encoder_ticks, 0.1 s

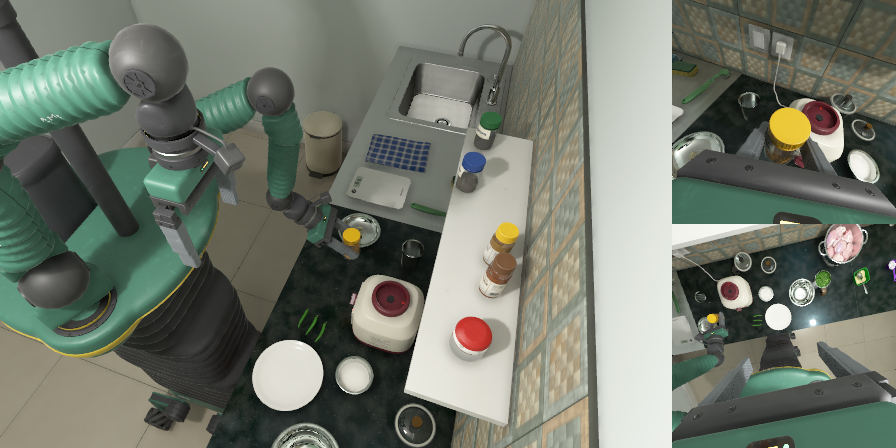R joints 26 2 43 71 -1 107 17, 379 -110 729, 0 0 -100, 0 -100 0, 110. L joints 8 52 1 138 0 -59 -1, 510 254 240, 76 10 -64, 12 -99 0, 51. Torso joints 915. Camera 671 -418 1221, -19 59 -79, 95 30 0
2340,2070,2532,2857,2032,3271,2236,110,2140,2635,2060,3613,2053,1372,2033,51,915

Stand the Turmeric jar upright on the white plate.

2341,2069,2532,2858,2033,3270,2235,110,2076,2636,2093,3622,2061,1365,2001,41,915
